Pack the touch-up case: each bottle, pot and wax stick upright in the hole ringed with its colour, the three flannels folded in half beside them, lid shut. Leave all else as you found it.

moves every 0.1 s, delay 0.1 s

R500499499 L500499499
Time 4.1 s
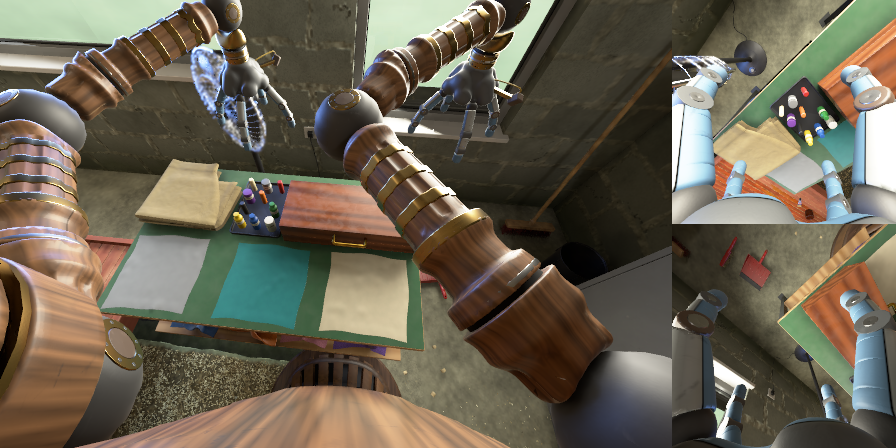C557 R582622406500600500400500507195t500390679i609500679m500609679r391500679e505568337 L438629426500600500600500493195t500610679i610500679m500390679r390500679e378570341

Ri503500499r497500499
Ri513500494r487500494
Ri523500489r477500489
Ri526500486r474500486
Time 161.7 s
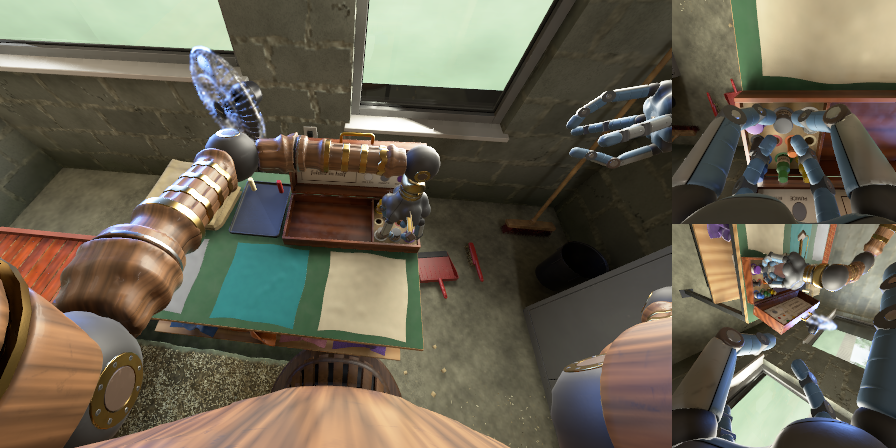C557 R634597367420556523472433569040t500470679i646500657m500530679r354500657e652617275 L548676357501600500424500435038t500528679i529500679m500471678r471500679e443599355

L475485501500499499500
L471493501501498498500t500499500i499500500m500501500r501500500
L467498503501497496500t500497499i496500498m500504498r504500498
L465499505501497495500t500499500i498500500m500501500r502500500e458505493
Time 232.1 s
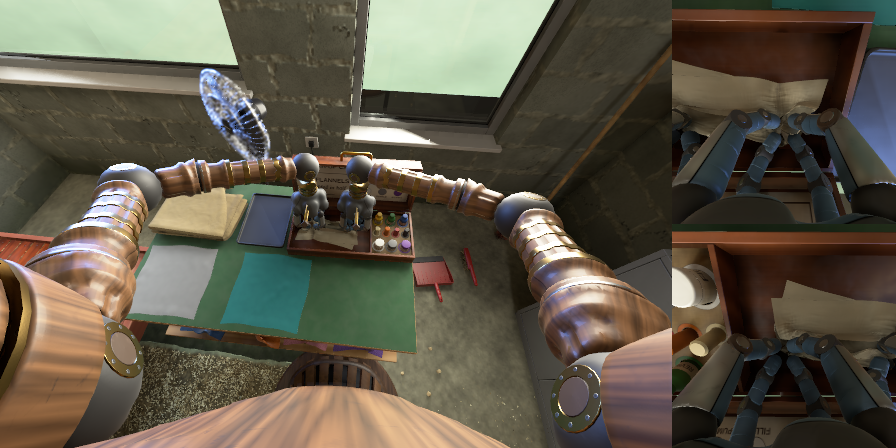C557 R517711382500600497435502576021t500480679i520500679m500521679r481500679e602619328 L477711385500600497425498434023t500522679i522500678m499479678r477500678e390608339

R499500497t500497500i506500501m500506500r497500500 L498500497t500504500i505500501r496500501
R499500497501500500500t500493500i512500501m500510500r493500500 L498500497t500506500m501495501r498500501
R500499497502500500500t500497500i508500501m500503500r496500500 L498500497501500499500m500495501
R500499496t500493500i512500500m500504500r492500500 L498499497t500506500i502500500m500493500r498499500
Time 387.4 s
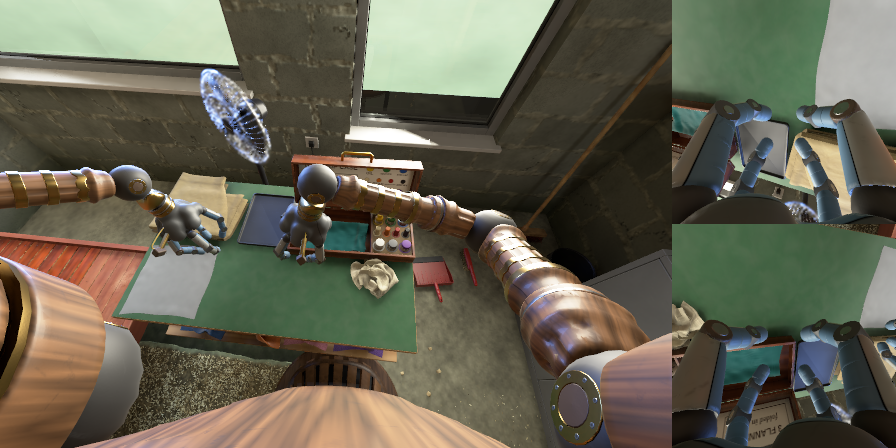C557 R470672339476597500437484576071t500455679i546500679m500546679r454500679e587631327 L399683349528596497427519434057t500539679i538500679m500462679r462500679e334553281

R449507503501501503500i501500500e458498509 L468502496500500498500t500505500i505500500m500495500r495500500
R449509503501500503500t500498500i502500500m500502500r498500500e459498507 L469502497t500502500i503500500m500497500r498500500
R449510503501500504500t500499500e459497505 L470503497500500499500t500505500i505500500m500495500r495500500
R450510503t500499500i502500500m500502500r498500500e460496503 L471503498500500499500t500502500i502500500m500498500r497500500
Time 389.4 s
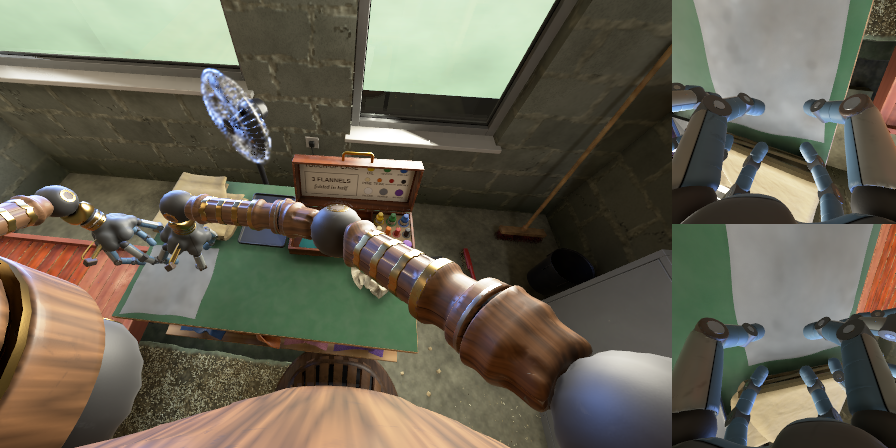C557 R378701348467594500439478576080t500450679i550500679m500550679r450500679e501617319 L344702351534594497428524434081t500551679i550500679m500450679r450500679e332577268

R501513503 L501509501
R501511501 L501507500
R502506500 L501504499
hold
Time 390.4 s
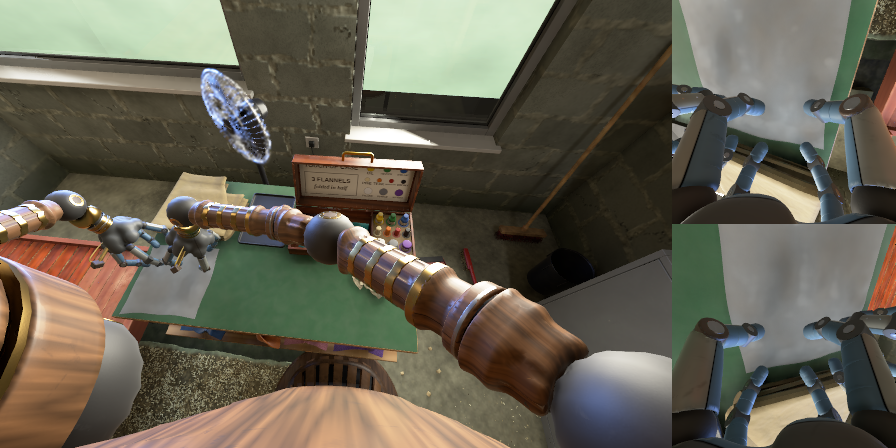C557 R377707349466594501439477576080t500450679i550500679m500550679r450500679e498618316 L344708352534594497428524434081t500551679i550500679m500450679r450500679e332581269

hold
hold
hold
hold
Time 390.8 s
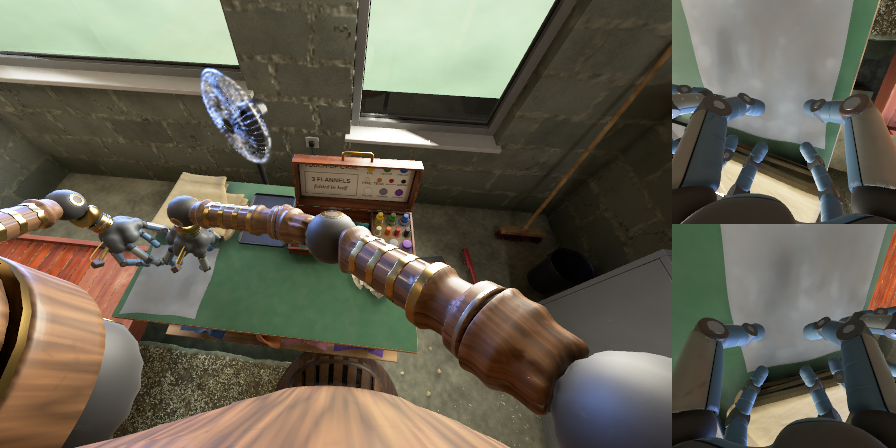C557 R378707350466594501439477576080t500450679i550500679m500550679r450500679e499618316 L344707352534594497428523434081t500551679i550500679m500450679r450500679e332580270

R501502499 L501501499
R501504499 L501504499
R501505499 L501504499
R501504499 L501504499
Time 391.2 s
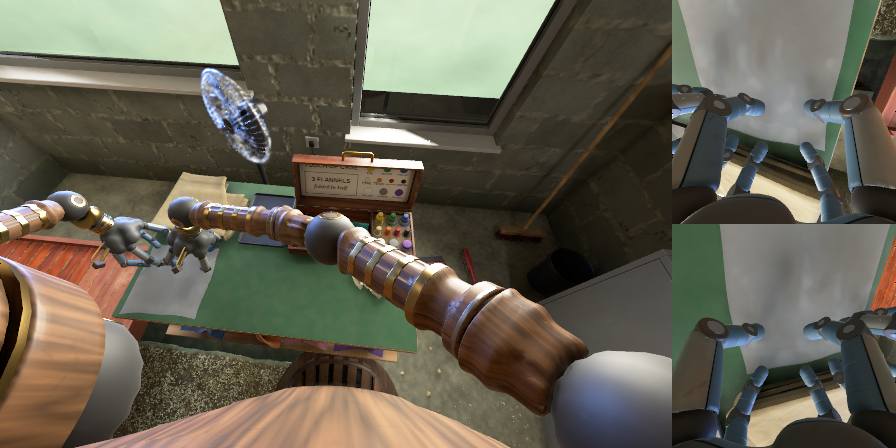C557 R378708350466594501439477576080t500450679i550500679m500550679r450500679e498619316 L345709352534594497428524434081t500551679i550500679m500450679r450500679e333581270

R501503498 L501503499
R501502498 L501501499
R502501499 L500500499
hold
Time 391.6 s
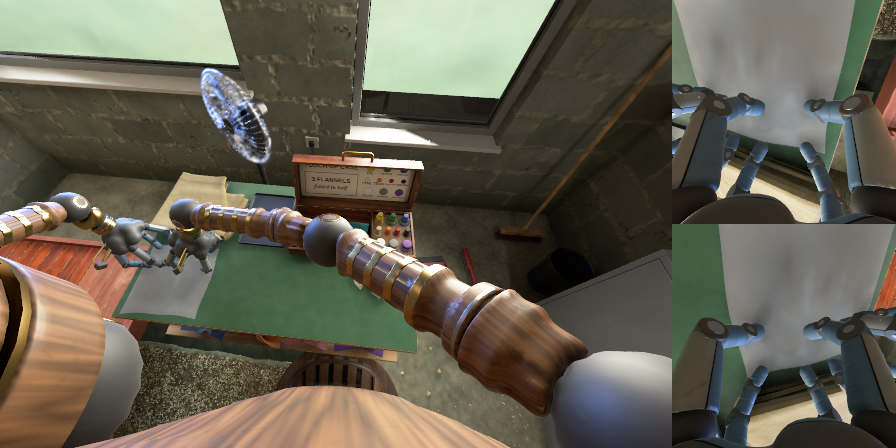C557 R378710350466594501439477576080t500450679i550500679m500550679r450500679e498619315 L345710352534594497428524434081t500551679i550500679m500450679r450500679e333582270

Rr499500500
hold
Rr498500500
R500500499 L501500499
R500501499 Lr499501500
R500502499 L502501499
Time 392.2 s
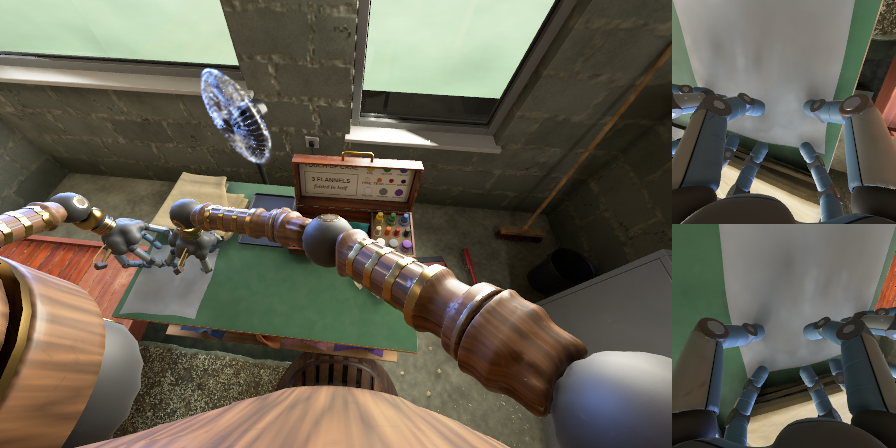C557 R377710350466594501439477576080t500450679i550500679m500550679r451500678e497619315 L344710352534594497428523434081t500550679i550500679m500450679r450500679e333582270

Rr498501501 Lr498501500
Rr497501501
hold
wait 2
L502502499
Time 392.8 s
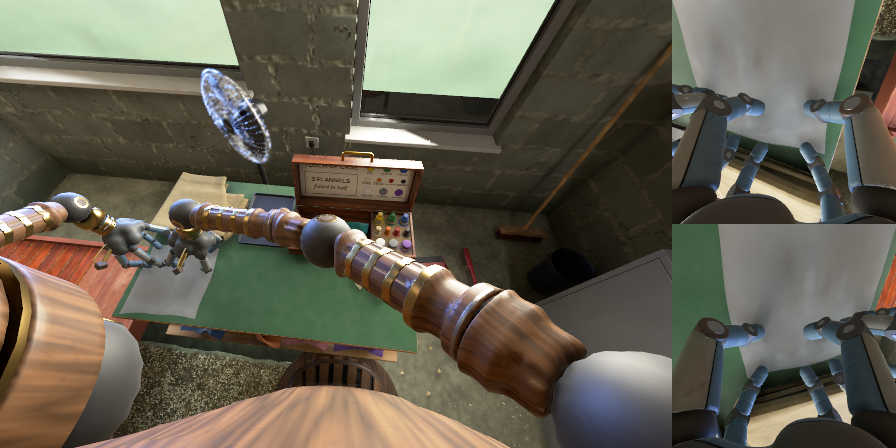C557 R377710350466594501439477576080t500450679i550500679m500550679r450500678e496618314 L344710352533594497428523434081t500550679i550500679m500450679r450500679e333582271

L501502499500499499500
hold
Rr497501502 L502501499500500499500
Rr496501502 Lt500502501
hold
Rt500502500i497500500m500497500r500501501 Lt500498500i497500500m500503500r501501501
Rt500505500i495500500m500495500r504501500 L501502499t500495500i495500500m500505500r504501501
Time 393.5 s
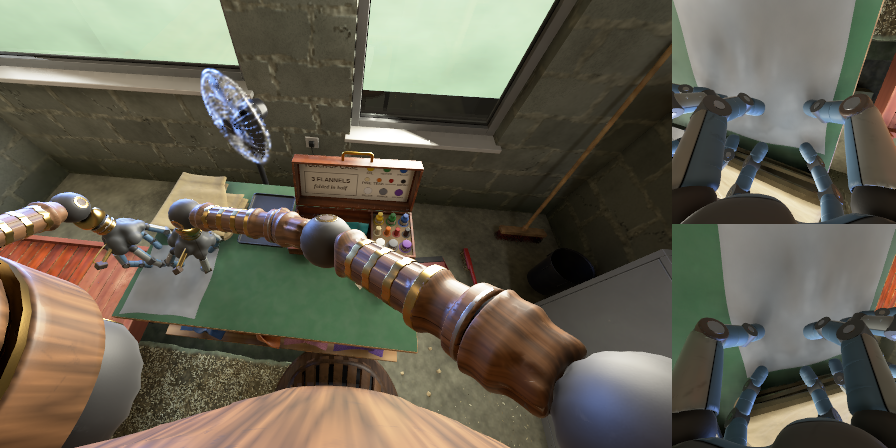C557 R377710350467594501439477576080t500450679i550500679m500550679r450499679e496618314 L344710352533594497428523434080t500550679i550500679m500450679r450500678e333583271

R502502499i495500500
R502502498t500505500i495500500m500495500r504500500 L501502499t500495500i495500500m500505500r505501500
R502502498t500504500i495500500m500495500r504500500 Lt500495500i495500500m500505500r505501500
R502502498t500504500i495500500m500495500 L501501498i495500500m500505500r505501500
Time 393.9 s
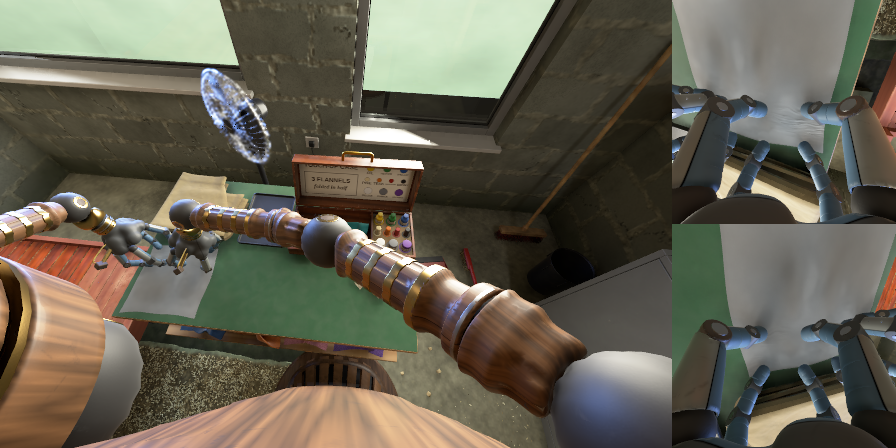C557 R378710350466594501439477576070t500455679i545500679m500545679r454501678e497619315 L344710352533594497429523434071t500545679i545500679m500455679r454499679e333583271

R502502499t500504500i495500500m500495500r504499501 L501501498t500496500i495500500m500505500r504501500
R502502499t500504501i495500500m500495500 L501502499t500496500i495500500m500505500r504501500
R502503498t500504501i495500500m500495500r503499501 Lt500496500i495500500m500505500r504501500
R502503498t500504500i495500500m500495500r504499500 L501501499t500496500i495500500m500505500r504501500
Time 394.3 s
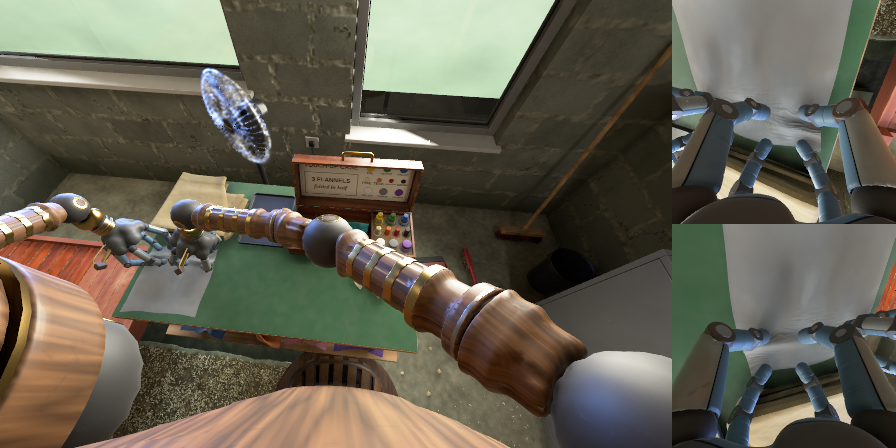C557 R378711350466594501439477576059t500460679i540500679m500539679r458501678e497619315 L343711352534594497429523434059t500540678i539500679m500461679r459499678e333583271

R502503498t500505500i495500500m500495500r504498500 L501502499t500496500i495500500m500505500r504501500
R502502498t500505500i495500500m500495500r504498500 L501502499t500496500i495500500m500505500r504501500
R502502498t500504500i495500500m500495500r504498501 L501502499t500497501i495500500m500505500r503501501
R503502499t500505500i495500500m500495500 L501501499t500497501i495500500m500505500r503501501
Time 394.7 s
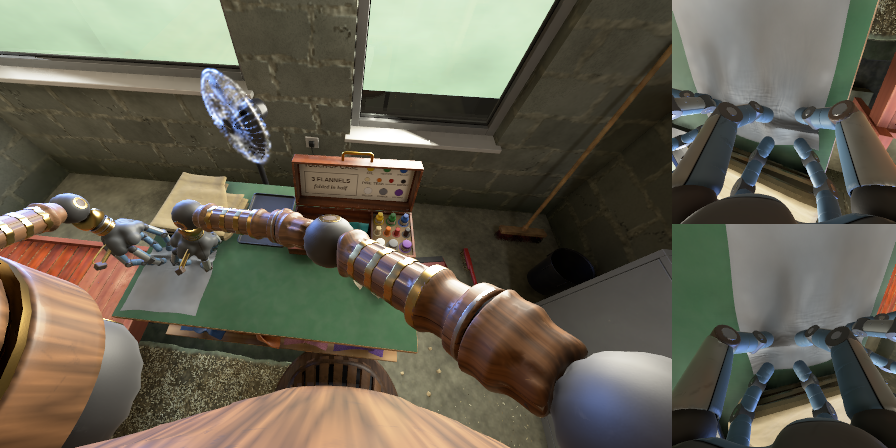C557 R378711350466594501439477576047t500466679i534500679m500533679r463501678e498620315 L343711352534594497429523434048t500534678i534500679m500466679r464499678e333584271

R503503499t500504500i494500500m500495500r504499501 L501501499t500496501i495500500m500505500r503501501
Rt500504501i494500500m500495500r504498501 L501502499t500495500i495500500m500505500r504501500
Rt500504501i494500500m500494500r504498501 L501502499t500495500i495500500m500506500r505501500
R502503498t500504501i494500500m500494500r504498501 L500502499t500495500i495500500m500506500r505501500
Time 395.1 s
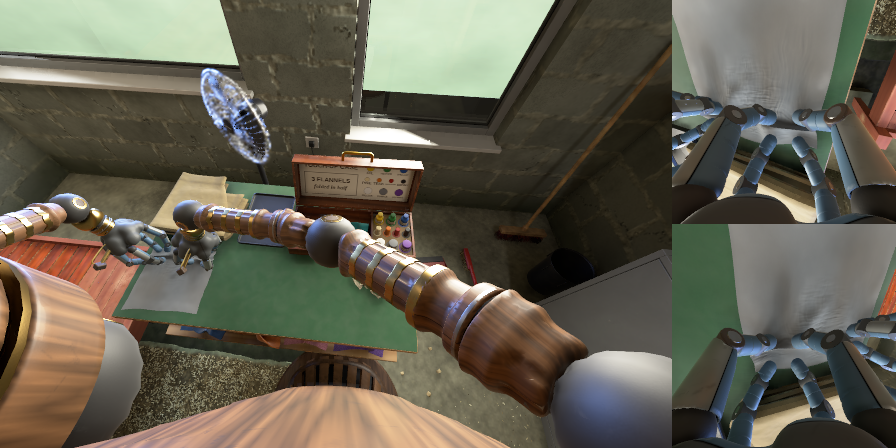C557 R379711350466594501439477576036t500472679i528500679m500528679r468502678e499620315 L342711352534594497429523434037t500529679i528500679m500472679r468499679e333584271

Rt500505500i494500500m500494500r505498500 Lt500495500i495500500m500506500
R503503498t500505500i494500500m500494500r505498500 L501502500t500496501i495500500m500506500r504501501
Rt500505499i494500499m500494499r505498500 L501502500t500495500i494500499m500506499r504501500
R503502499t500505500i494500499m500494499r504498500 L501502499t500496500i494500499m500506499r504501500
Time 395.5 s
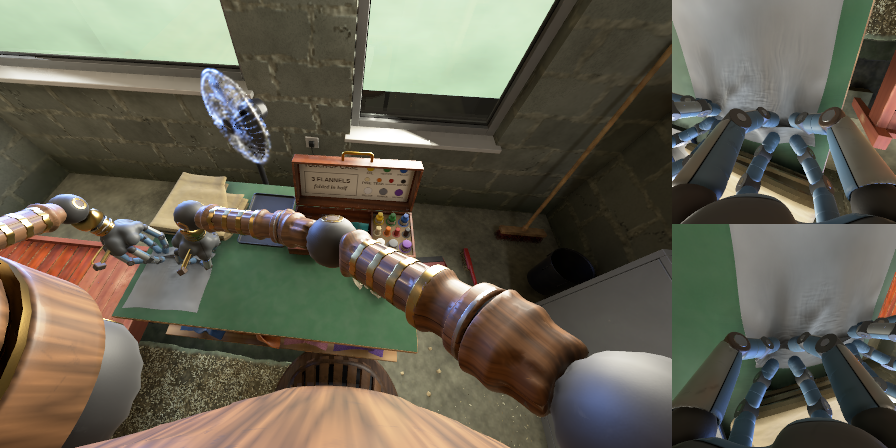C557 R380712350466594501439477576023t500479679i521500680m500521679r475502678e499621315 L342712352534594497429523434024t500522679i523500679m500479679r474499678e333585271

R502502499t500504500i494500499m500494499r504498500 Lt500495500i495500500m500506500r504501501
R502503499t500504501i495500500m500495500r503498501 L501502499t500496500i496500500m500505500r504501500
Rt500504500i495500500m500495500r503499501 Lt500496500i495500500m500505500r504501501
R503503498t500504500i495500500m500495500r504498501 L501502499t500495500i495500500m500506499r504501500
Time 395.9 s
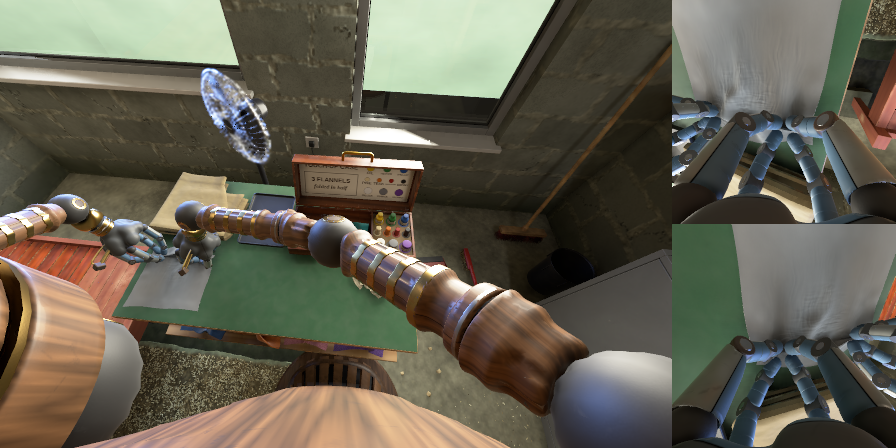C557 R380712350466594501439477576010t500485679i514500679m500515679r480502678e500621316 L341712352534594497429523434012t500516679i517500679m500485679r480499678e333585271

Rt500505500i495500500m500495500r504498500 Li495500500m500506500r504501501
R502503498t500505500i494500499m500494499r504498500 L501502499t500496501i494499500m500506500r504502501
R502504498t500505500i492500500m500493500r505498500 L500502499t500495500i493499499m500508500r504502500
R503504499t500506499i491500500m500491501r505497500 Lt500494500i492499499m501509500r503502500
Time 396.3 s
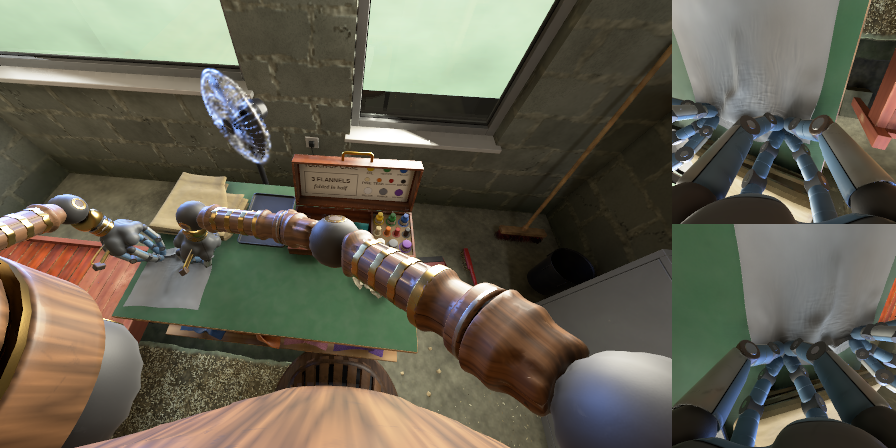C557 R380712350466594501439477576003t500489680i512500680m500512680r483503679e500621316 L341712352534594497429524434004t500512679i514501680m499488681r484498679e333585271

Rt500507499i490500499m501490499r504497500 Lt500493499i490499499m501510498r501502499
Rt500509499r501497499 L501502499t500498498i489499498m501506497
R502504499t500509496i484499493m501484493r511497495 Lt500491495i486499493m501516493r511503495
R502504499t500519488i468499482m501468482r525496485 L500502500t500482489i472499483m501531483r524503487
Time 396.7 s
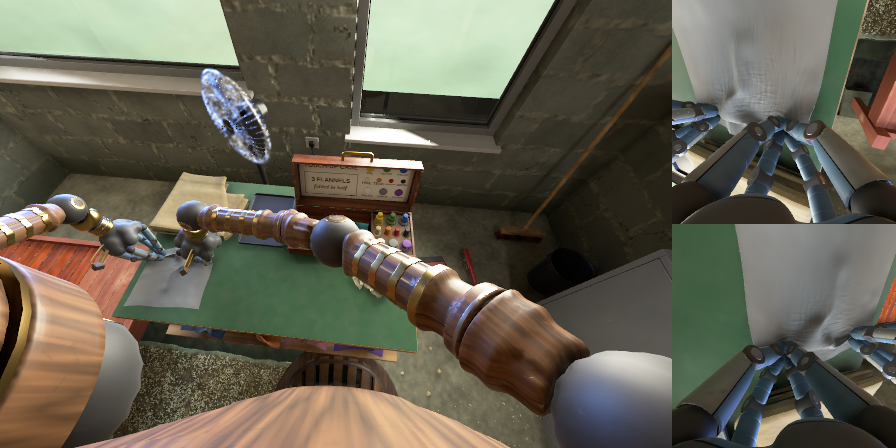C557 R381712350466594501439477576001t500491682i511501684m499511684r484504681e501622316 L341712353534594497429524434002t500510681i511501683m499489684r483497680e333586271

Rt500527481i456498471m502456471r537497475 Lt500473483i460499471m501544472r535502477
Rt500529479i453499467m503455468r539497472 Lt500470480i458498468m502545468r535503474
Ri454499468 Lm501544469
Rt500528480
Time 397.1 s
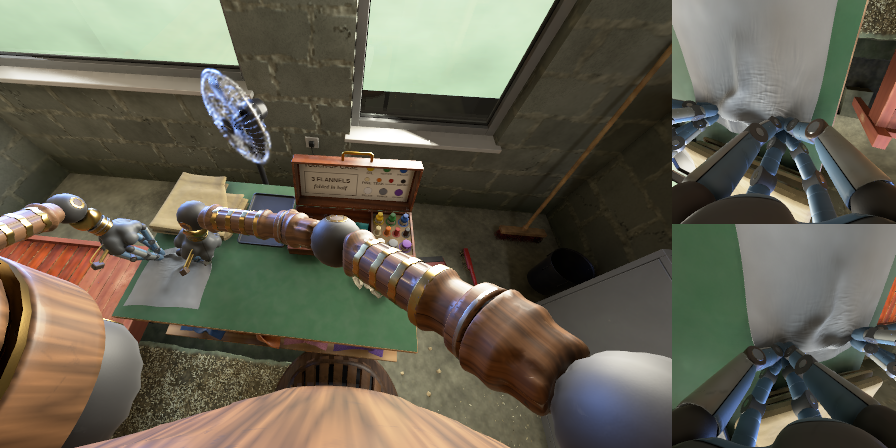C557 R381712350466594501439477576000t500492681i509501683m497508683r485503680e501622316 L341712353535594497429524434000t500511681i510502683m499492683r487498679e333586271

Lt500471481
hold
R502501499 L501501498
R502500499 L501499497
R502497499 L500497497
R502494498 L500494497
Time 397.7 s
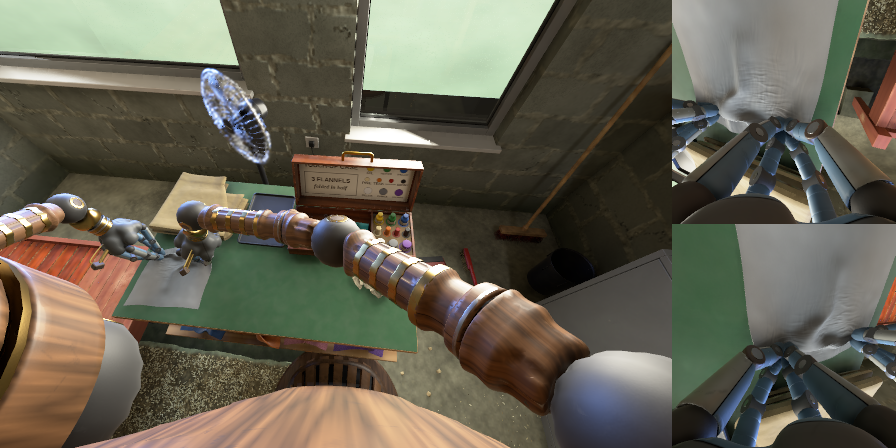C557 R381712350466594501439477576000t500491681i509501683m497507683r485502680e501622316 L341711352535594497429524434000t500510680i510501682m498492683r487497679e333585271

R502492498t500526483i458499472m503460473r536498476 L501492498t500474483i462499473m502541473r532503478
R502489498t500521487i467499480m503469481r528498483 L501489498t500480488i470499481m502532481r524503485
R501487498t500516491i474499486m503477487r521498489 L502487498t500485491i477499486m502524487r517503490
R501486497 L501486498
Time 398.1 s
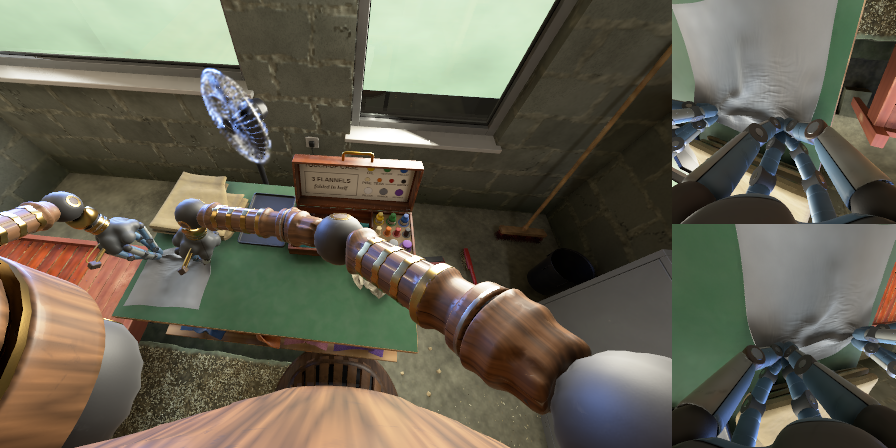C557 R381709349466594501439477576000t500491681i509501683m497507682r485502680e503622318 L341708352534594497429524434000t500510681i510501682m499492683r487497679e333583269

R501486497 L501486498e499490498
R501487498 L501486498e499490499
R501489498 L501488498e499493498
R501491498 L501491498e499496498
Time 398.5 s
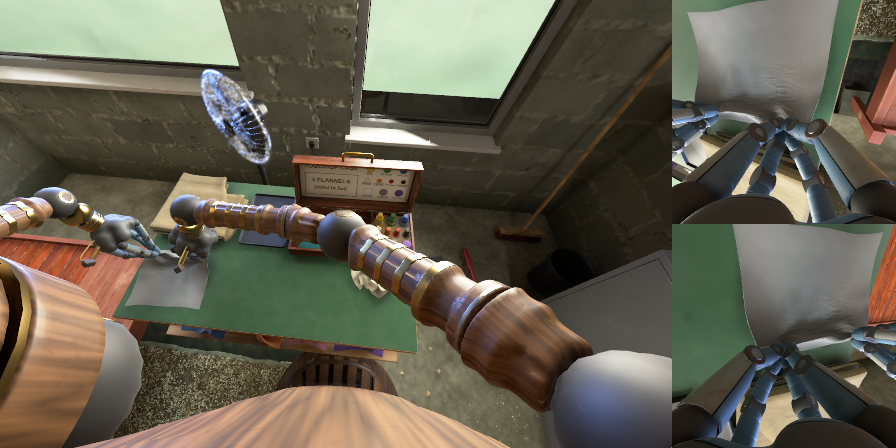C557 R381704349466594501439477576000t500491681i509501683m498507683r485502681e505621319 L341703351534594497429524434000t500511681i510501682m499492683r486498679e332579268

R501493498 L501494499
R501497499 L501497499
hold
hold
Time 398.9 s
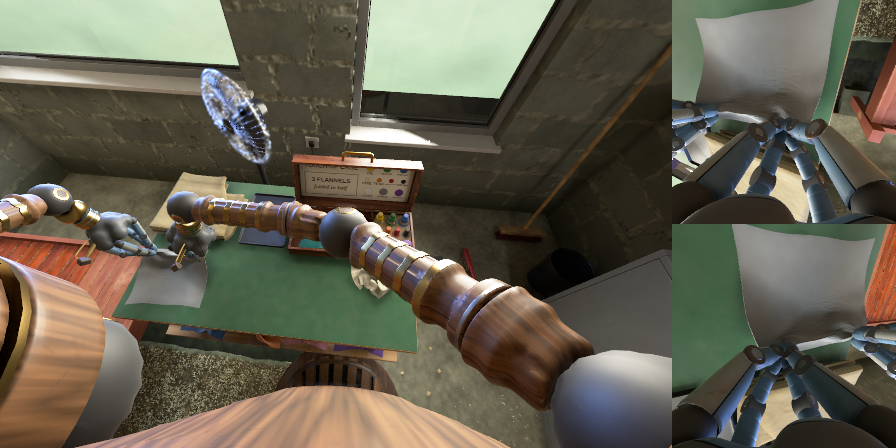C557 R381701348466594501439477576000t500491681i509501683m498507683r485502681e505620320 L341700351534594497429524434000t500511681i510501682m499492683r486498679e331577267

hold
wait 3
R501496497 L501496497
R501493496 L501493496
R501491495 L501490495
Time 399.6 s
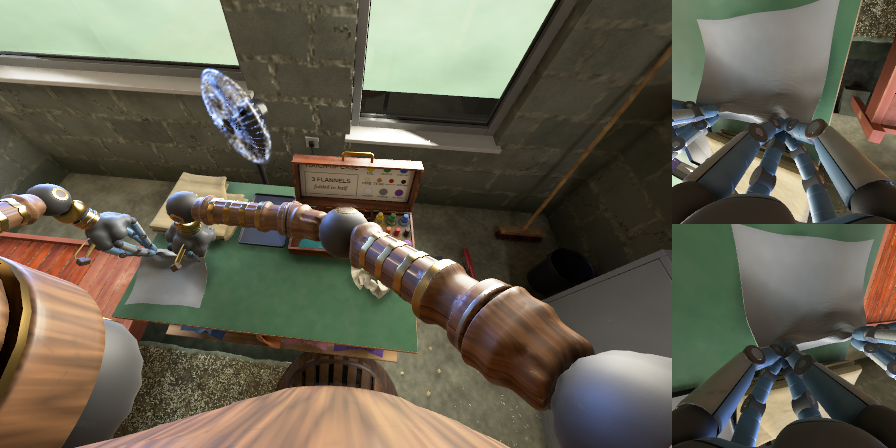C557 R381700348466594501439477576000t500491681i509501683m498507683r485502681e506620320 L341699350534594497429524434000t500511681i510501682m499492683r486498679e331576266

R502489494 L502489494
R502487494 L502487494
R503486494500500499500 L502486494500500501500
R503484493 L503485493e499487493
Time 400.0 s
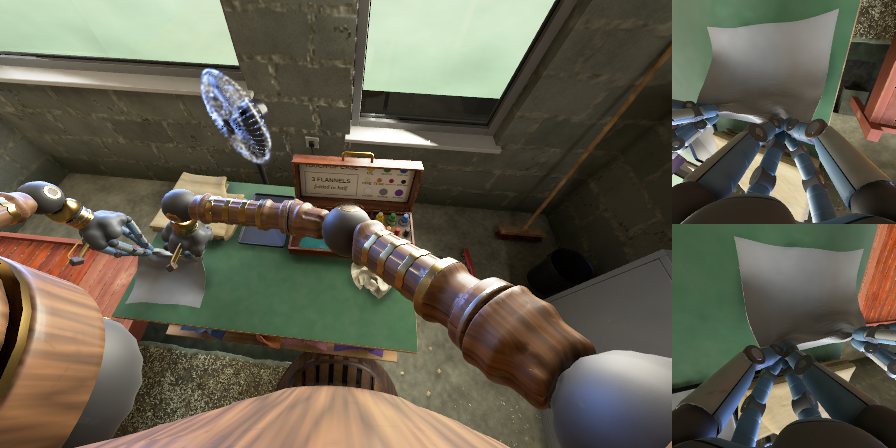C557 R382695346466594501439477576000t500491681i509501683m498507683r485502681e507620321 L341694349534594497429523434000t500511681i510501682m499492683r486498679e331573264

R504483492e502494506 L504483492e499486494
R505482492501499500500 L505482493
R506482493t500518489i472499484m503474485r523498486 L507482493t500483490i475499485m501526485r520502488
R506479494500500499500t500516490i474499486m502476487r521498488 L506479494501500501500
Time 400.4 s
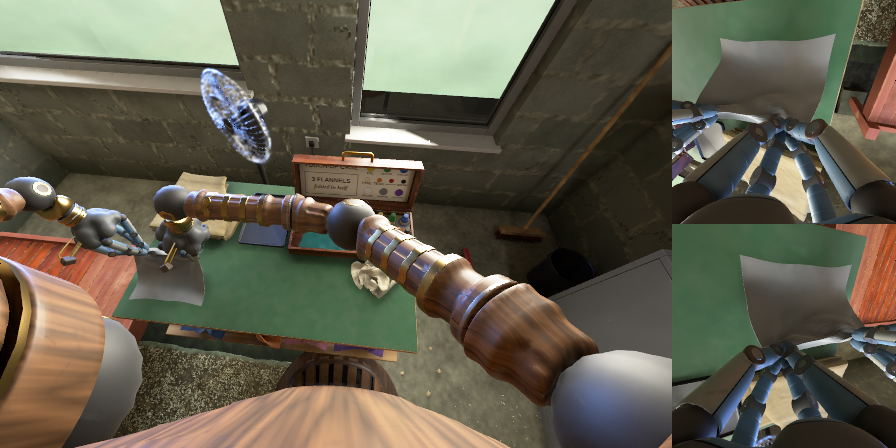C557 R383687343466594502438477575000t500491681i509501683m498507683r485502681e510618324 L343687346533594497428523434000t500511681i510501682m499492683r486498679e330567260

R507480494 L507479495t500484491i477499486m501524487r518503490
R508479495501500499500m503476487 L508479496e500484497
R509478497i474500486 L510479497
R511477499500500499500 L513477499500500501500
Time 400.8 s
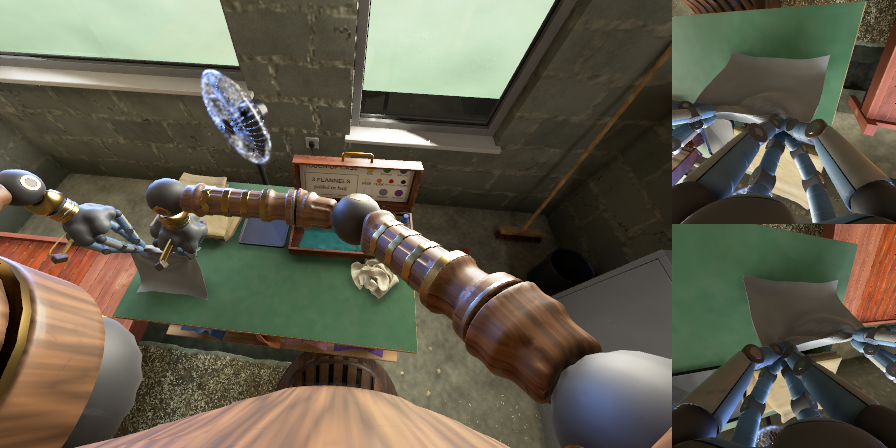C557 R386679341468595503438477575000t500490681i509500683m497507682r485501680e512618327 L346679344532595498428523434000t500510681i510500682m499492683r486497679e330560256

R515477500 L515476499
R518475500499500499500t500518490i472500485m503475486r523499487 L517474500500501501500e502481499
R520475499e511493512 L520475501e504480502
R522476501500499498500t500521488i468500482m503471483r527499484 L523476501500500501500
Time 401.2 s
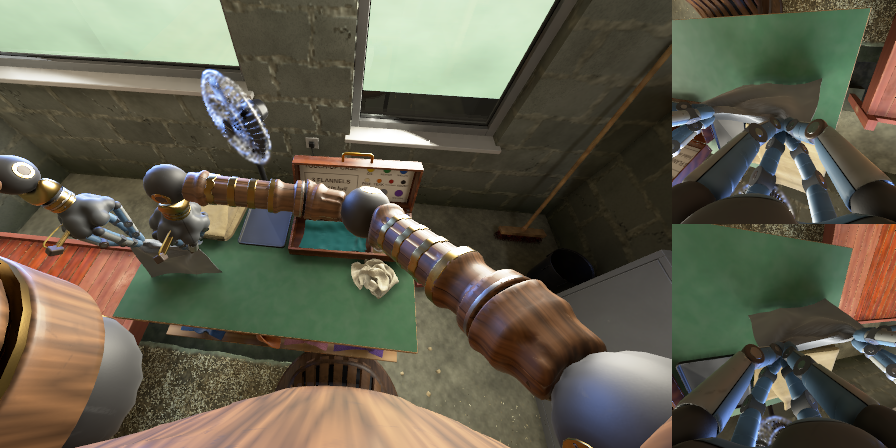C557 R393668341468595502438478576000t500490681i509500683m497507682r485501680e517615330 L352668344530595498427521435000t500510681i510500682m499492683r486497679e330551255

R524478501t500523485i464500478m503467479r530499481 L524478501
R525481501500500498500t500525484i461500475m503464476r533499478 L525481501
R526485501t500527482i458500472m503460473r536498475 L525485502500500500500e503487506
R527487502t500529480i455500468m503457469r539498472 L527487503501500501500
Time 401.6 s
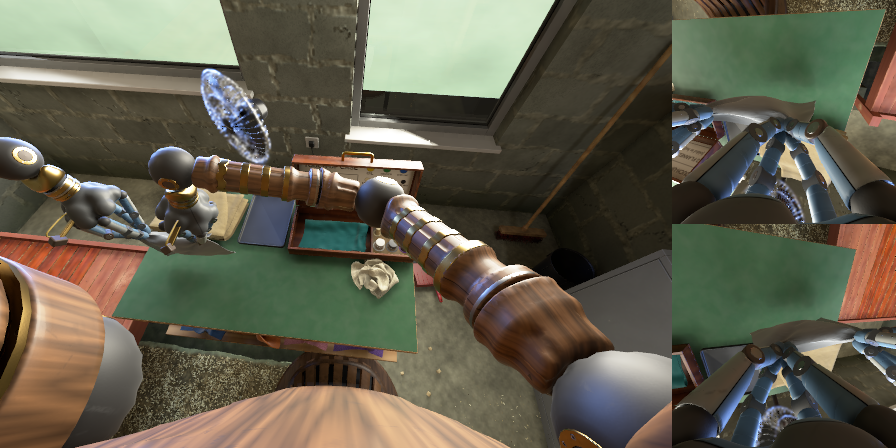C557 R403659342470595503438478575000t500491681i508500683m497506682r485502680e525613335 L363659345529596498427520434000t500510681i510500682m499492683r486497679e331543255

R529488503500500499500 L529488503
R531489504501500498500e522498508 L531489503501500500500
R532490504t500529480e523497508 L532490504501500500500e504490512
R533491506501500498500 L533491505501500500500e504489515
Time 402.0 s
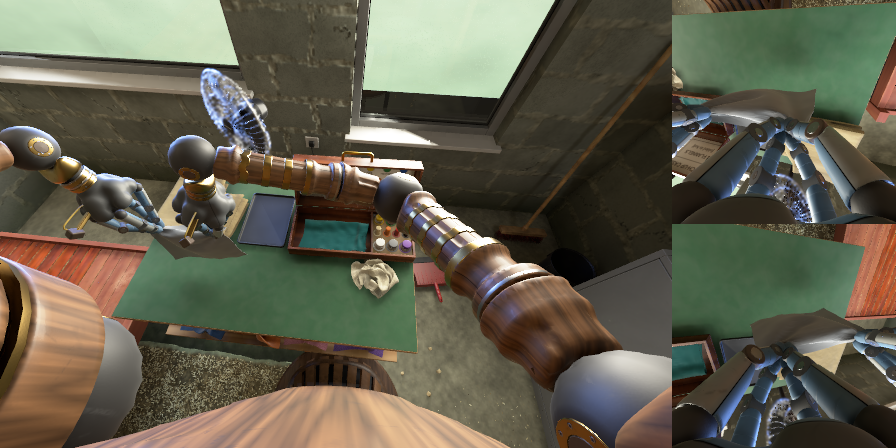C557 R416654344472596504437478575000t500491681i508501683m497506682r485502680e535614338 L375654347528596499427520434000t500510681i510500682m499492683r486497679e333536259

R535492507 L534491507502500501500
R536492507501500499500t500527482i458499472m503461473r536498475 L536492507
R536493507501500499500t500523485i464499477m503466478r531498480 L536493507501500500500e505494520
R536494507501500498500t500526483i460499474m503462475r534498477 L536494507501500500500e507493523
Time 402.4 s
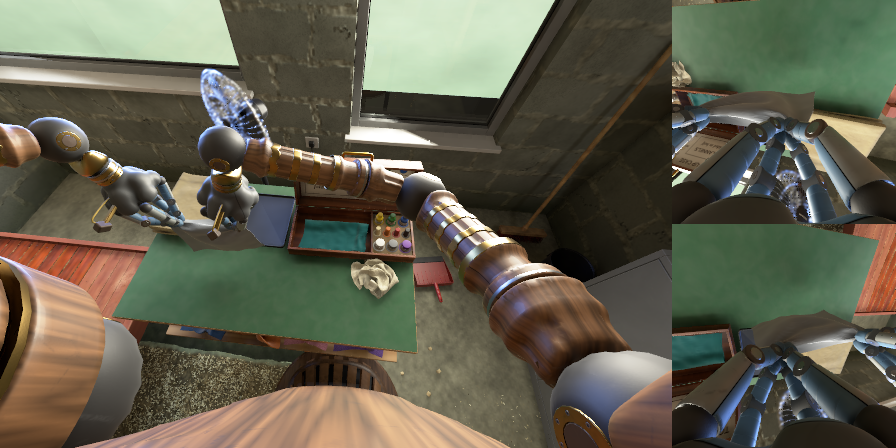C557 R431650347472596506437477575000t500491681i508500683m497506682r485502680e548615340 L390651351526596501427521435000t500510681i510500682m499492683r486497679e335532266

R535495507t500528481i457500470m503459471r538498473 L535494508502500500500t500483490i475500485m501527485r520503488e503503518
R535495507501500498500t500523486i464499478m503467479r531498481 L535495507502500500500t500484491i477500486m501525486r518503489e500513516
R534496508t500517491i474499486m503476487r522498488 L534496507502500501500e502509520
R534496508501500498500t500516491i475499486m503477487 L533497507r518503490e506500524
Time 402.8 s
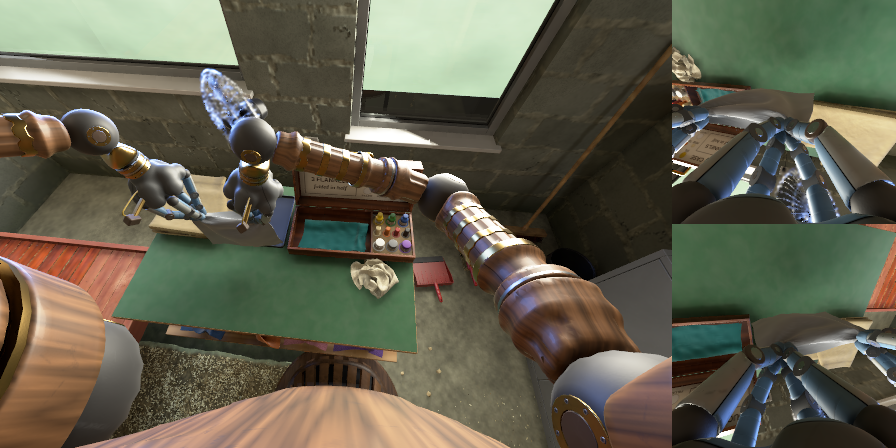C557 R446648351474596507437477574000t500491681i508501683m497506682r485502681e560616340 L406649354526597503427522435000t500510681i510500682m499492683r486497679e336532274

R535497508501500498500 L534497508502500501500m501525487
R534497509502500498500 L534497508
R534497509e527498498 L534497508502500501500
R533497508501500498500e527497497 L533497508e506512525
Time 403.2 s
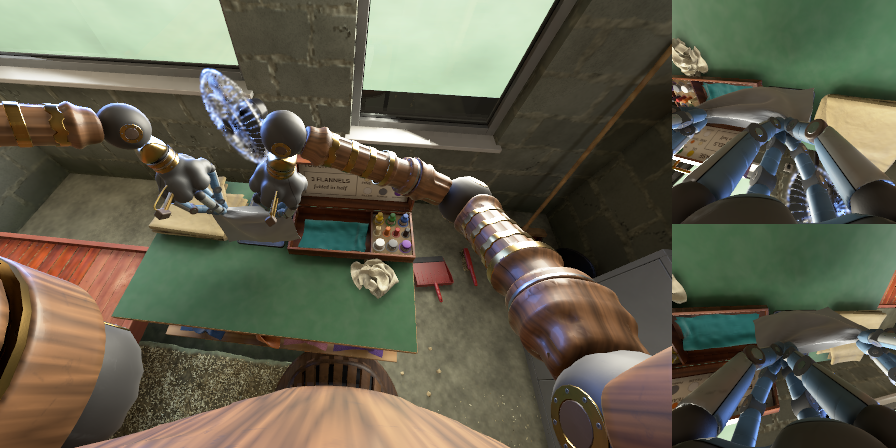C557 R461647355476597510436477574000t500491681i509501683m497507682r484501681e572618339 L420648358524597505427522436000t500511681i510501682m499492683r486498679e340531285

R532497508501500498500e530490500 L532497508502500500500e504518523
R531498508502500498500e533482502 L531498509502500500500e509510526
R532498509t500518490i472499485m503475486r524499487e531487499 L531498509502500501500
R531498510501500499500t500516490i474499486m503477487r522499487e527495495 L530498509502500501500
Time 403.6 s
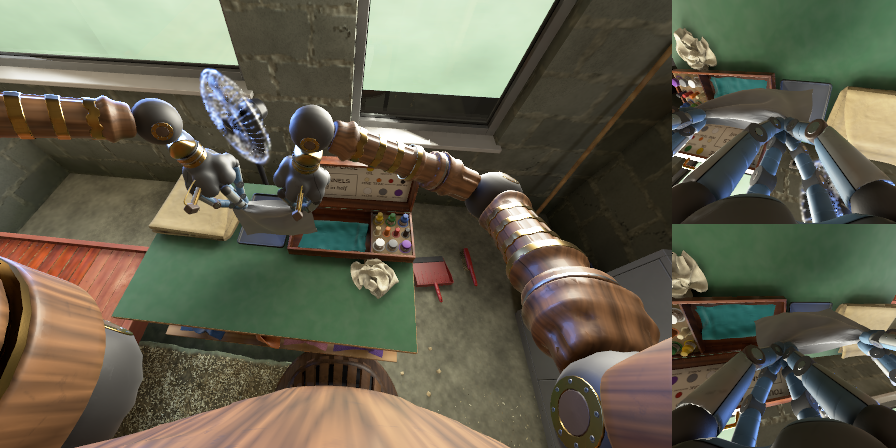C557 R475646360478597512436476573000t500491681i509501683m497507682r484501681e586613338 L434647363523597508426523436000t500511681i510501682m499492683r486498679e343535297

R530498510501500499500e524498493 L529498509502500501500
R528498509501500498500e522498493 L528498509502500501500
R527499509501501498500r522499488e521499493 L527498509502500501500
R526499509e519499493 L525499509502500500500
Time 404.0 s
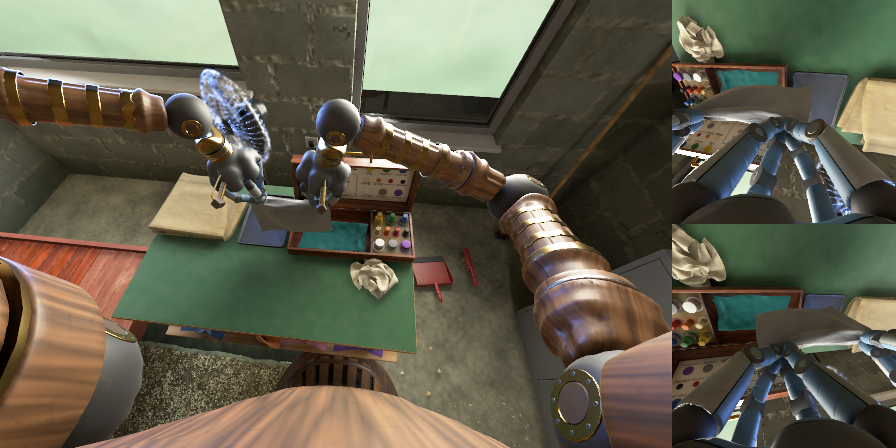C557 R488646364479597514436476573000t500490681i510500684m497504681r484500681e597612335 L447647367522597510426523437000t500511681i510501682m499492683r486498679e350535309

R525499510502500499500e520499492 L524499509502500500500
R523499510e518498492 L523500509502500500500
R522500509502500498500 L522501509502500500500
R521501509 L520501509502500500500t500481489i474499484m501528484r521502487
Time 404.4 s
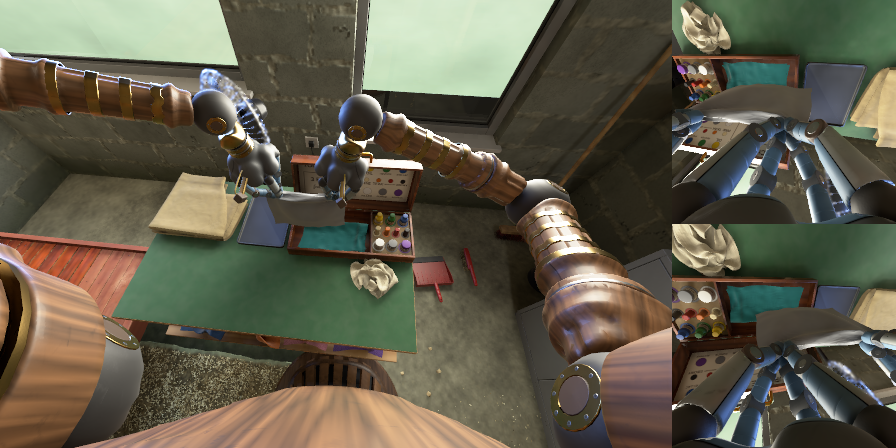C557 R499646369480597516436475572000t500490681i510500684m497504681r484500681e606612331 L457647372521597512426524437000t500511681i510501682m499492683r486498679e357535319

R520501509502500499500 L519501509502500501500t500484491i477499487m501524487r518502490
R519501509 L518501509502500501500
R517501509502500499500 L517501509502500500500i477499486
R515502509 L515502508502500500500
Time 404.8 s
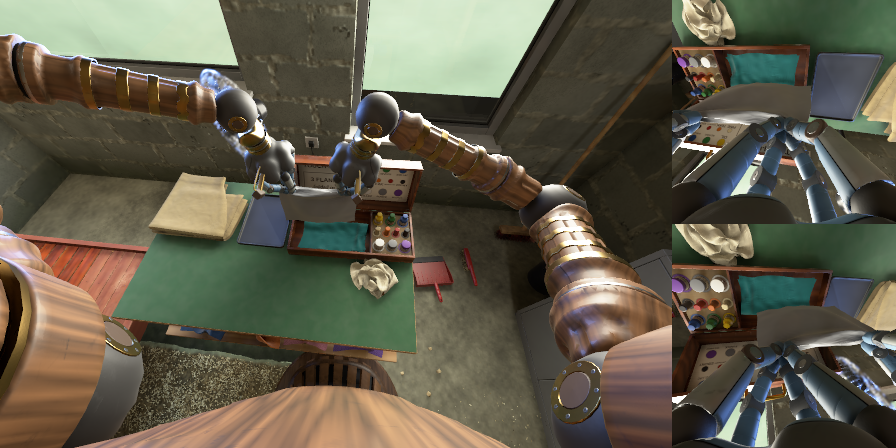C557 R507647374481597518435474572000t500490681i510500684m497504681r484499681e612612328 L466648377520597515426525438000t500511681i510501682m499492683r486498679e364537326

R514502508502501499500 L513502507502500500500t500482490i475499485m501526486r520502488
R513501507 L512502507t500484491i477499486m501524487r518502489e513503512
R511501506501500500500 L511501507502500500500e511501510
R510501506501500500500 L509501506e510502509
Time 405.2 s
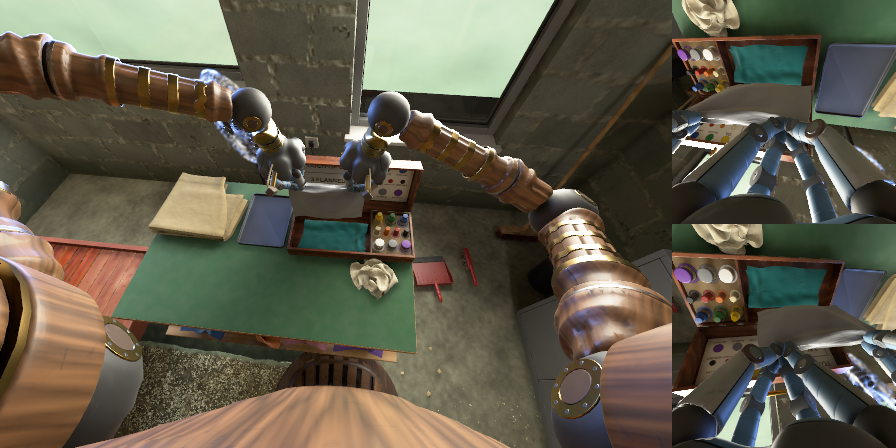C557 R514647378482596520436473572000t500490681i510500684m497504681r484499681e616612325 L472649381520596517426526438000t500511681i510500682m499492683r486497679e369539332

R509501505501500499500 L508501504
R507500503501500499500 L506501503501500500500
R505500502 L504500503
R502500501 L502500501
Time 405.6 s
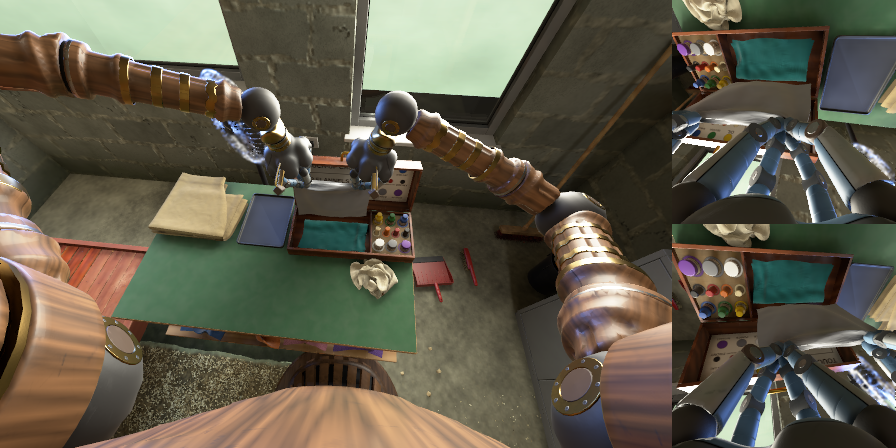C557 R518648380483596522435472571000t500490681i510500684m497504681r484499681e619612323 L476649383520596518426527439000t500510681i510500682m499492683r486497679e372540335

hold
hold
hold
L499499499
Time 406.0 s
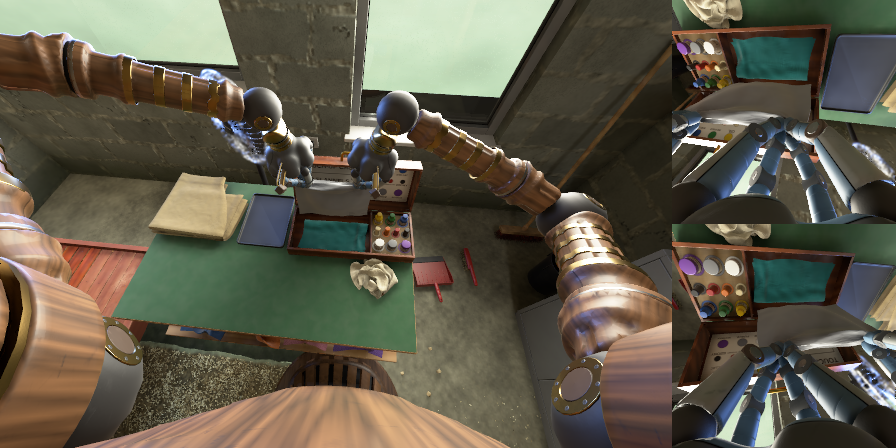C557 R518648381483596522435472571000t500490681i510500684m497504681r484499681e619612322 L476650383520596518426527439000t500510681i510500682m499492683r486497679e373540335

hold
R498499499e502498501 L498500499
Re501497502 L497500499
hold
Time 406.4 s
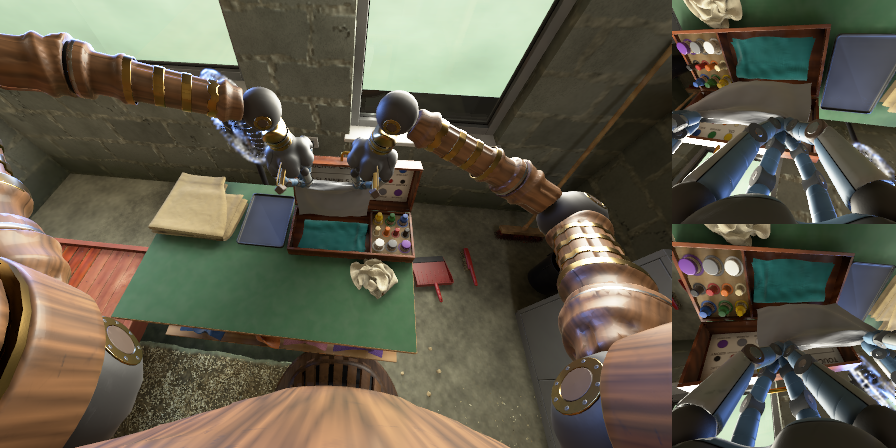C557 R518648381483596522435472571000t500490681i510500684m497504681r484499681e619611323 L476649384520596518426527439000t500510681i510500682m499492683r486497679e373540335

hold
R499500499
hold
hold
hold
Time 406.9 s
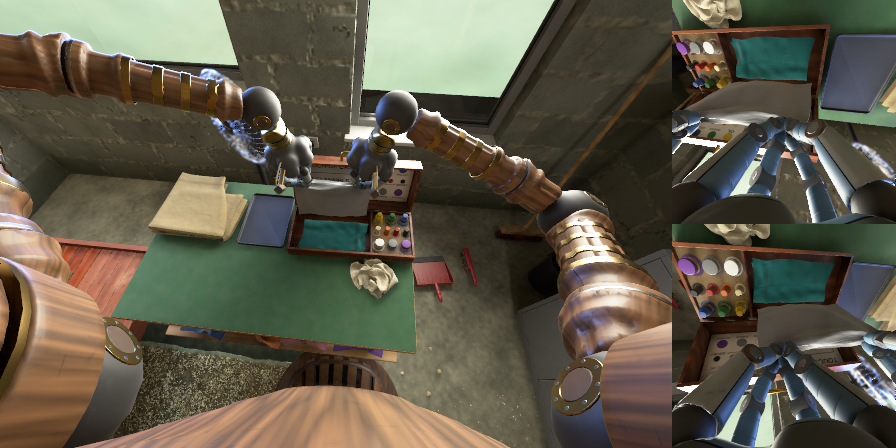C557 R518648381483596522435472571000t500490681i510500684m497504681r484499681e619611323 L476649384520596518426527439000t500510681i510500682m499492683r486497679e373540335

hold
hold
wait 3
R500502501 L499502501
R500504503 L499504504
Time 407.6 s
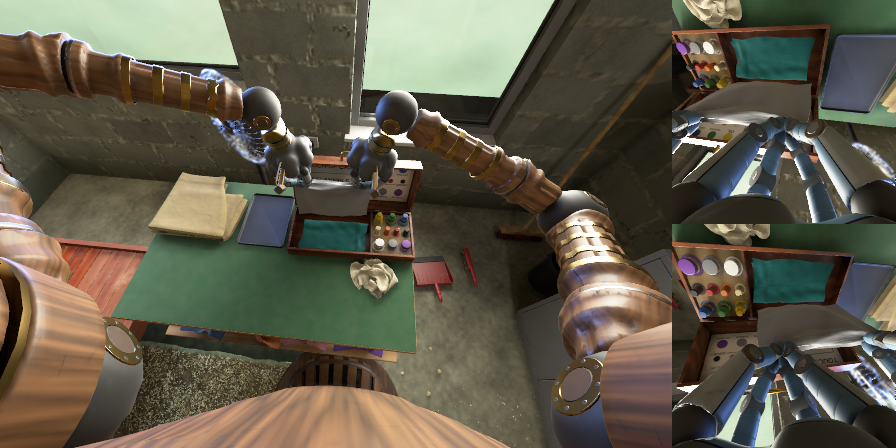C557 R518648381483596522435472571000t500490681i510500684m497504681r484499681e619611323 L476649384520596518426527439000t500510681i510500682m499492683r486497679e373540335

R500506505501500500500 L499506505501500500500
R500507505 L499507506
R500508504t500518490i471500484m503478487r524501486 L498507506
R500509505t500517491i473500486m503480489r522501488 L498508505501499500500
